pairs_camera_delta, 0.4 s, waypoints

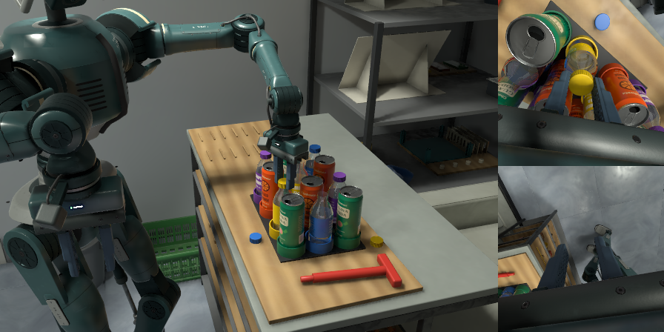R -217 134 681, 2 89 46, -97 13 -20, 36. L 87 36 1202, 2 89 46, -63 -35 69, 30. Base. Camera 763, -2 -89 -46

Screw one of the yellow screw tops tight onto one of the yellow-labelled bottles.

R: position x=+1 y=+0 z=+0 rotation rx=+0.0 ry=+0.0 rz=+0.1 | L: position x=+0 y=+11 z=+8 rotation rx=+0.7 ry=+39.2 rz=+20.8 grip=-10 | base forward=+0 left=+0 turn_left=+0.0
